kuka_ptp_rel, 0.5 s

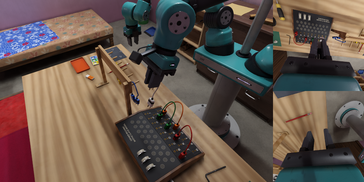R joints 15 23 118 -32 38 -73, 505 -449 163, 0 0 -100, -99 12 0, 32. L joints -23 46 69 -28 56 26, 782 56 340, 33 -4 -94, -13 -99 0, 11. Camera 1038 348 689, -39 -59 -71, -80 60 -5

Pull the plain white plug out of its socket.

L: PTP_REL {A1 -0.66, A2 0.47, A3 -3.12, A4 0.71, A5 2.62, A6 -0.83}
L: GRIP(0.0)
